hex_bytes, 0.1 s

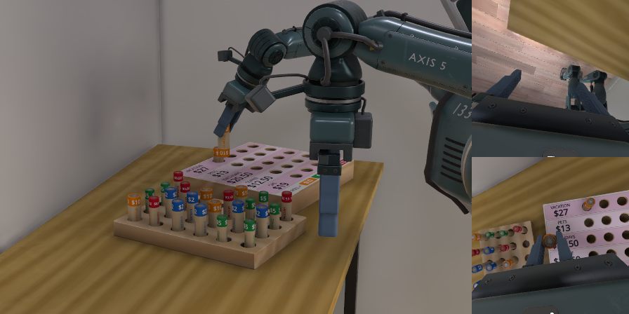R -24 420 1638, -43 87 23, 47 0 88, 24. L 111 318 873, 0 100 0, 13 0 99, 110. Base. Camera 583, 0 28 96, 100 0 0

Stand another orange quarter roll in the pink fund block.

87D91283E7DE7FF83AFFF800800800800800800000800800800
